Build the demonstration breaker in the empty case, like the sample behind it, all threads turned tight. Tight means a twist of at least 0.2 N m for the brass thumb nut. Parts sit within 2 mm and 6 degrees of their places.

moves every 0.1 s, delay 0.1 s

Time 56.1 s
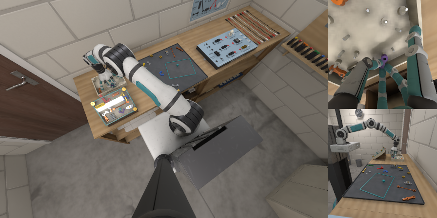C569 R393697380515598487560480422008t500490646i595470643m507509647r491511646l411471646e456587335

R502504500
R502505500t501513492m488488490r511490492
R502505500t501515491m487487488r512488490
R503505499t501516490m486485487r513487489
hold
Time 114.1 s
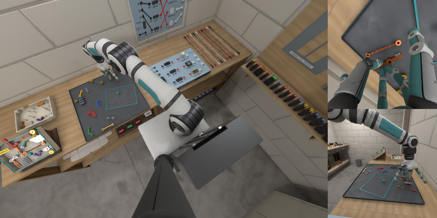C569 R387689405503600509411507454008t500489647i591470645m508511646r494510647l400467640e458589339

B500516500
B500522500
B500528500
Rm496490494r506483489 B500533500
B500537500
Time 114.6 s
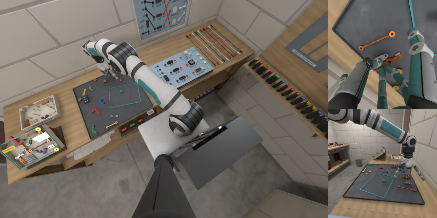C569 R387689405503600509411507454007t500488647i591470645m507510646r493509646l400467640e456589338

B500541500
B500546500
B499550500
B499554500
B500557501
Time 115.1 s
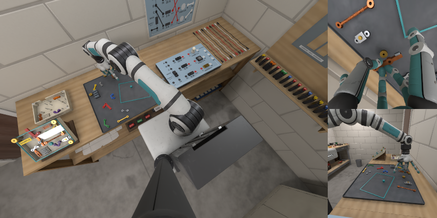C569 R387689405503600509411507454007t500488647i591470645m507510646r493509646l400467640e456589337

B500560501
B500562500
Rt500519488m497490494r506482488 B500564500
B500565500
B500566500
